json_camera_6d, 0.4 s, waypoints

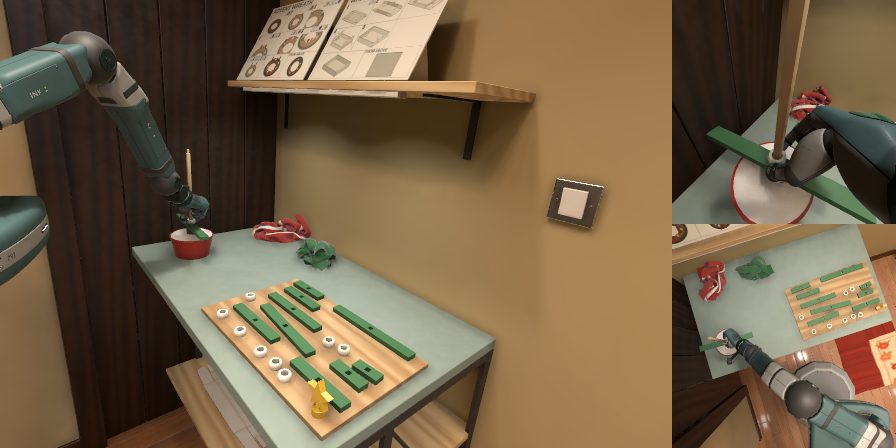R -483 -15 1227, -43 64 64, 74 -17 65, 13, tips 15 27 124, 15 66 126, 6 44 65. Base. Camera 520, 8 -95 -30
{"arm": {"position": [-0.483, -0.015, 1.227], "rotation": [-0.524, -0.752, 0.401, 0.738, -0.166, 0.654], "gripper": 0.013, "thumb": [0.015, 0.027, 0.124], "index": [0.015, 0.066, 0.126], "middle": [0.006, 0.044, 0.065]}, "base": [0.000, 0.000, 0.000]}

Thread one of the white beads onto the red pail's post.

{"arm": {"position": [-0.483, -0.011, 1.227], "rotation": [-0.524, -0.752, 0.401, 0.739, -0.166, 0.653], "gripper": 0.014, "thumb": [0.015, 0.025, 0.124], "index": [0.015, 0.068, 0.125], "middle": [0.006, 0.044, 0.065]}, "base": [0.000, 0.000, 0.000]}
